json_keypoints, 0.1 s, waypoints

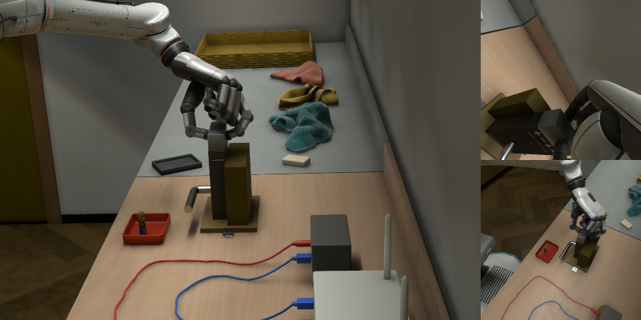R 678 234 179, -7 -47 -88, 98 -20 3, 15, tips 21 41 152, 25 91 156, 9 64 89, -15 61 79, -31 59 72. Camera 529 -1362 734, 11 93 -35, 99 -14 -5
{"arm": {"points": [686.1, 290.4, 285.1, 660.8, 238.0, 178.7, 695.0, 231.0, 179.8], "thumb": [21.2, 41.0, 152.2], "index": [24.6, 90.8, 155.8], "middle": [9.2, 63.7, 88.8], "ring": [-14.7, 61.1, 79.4], "little": [-31.1, 59.2, 71.9]}}

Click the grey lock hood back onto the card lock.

{"arm": {"points": [685.2, 289.1, 268.7, 665.6, 234.5, 163.1, 685.2, 230.6, 163.4], "thumb": [26.5, 62.9, 144.7], "index": [28.6, 69.5, 145.7], "middle": [9.2, 63.7, 88.7], "ring": [-14.7, 60.8, 79.4], "little": [-29.8, 58.3, 73.2]}}
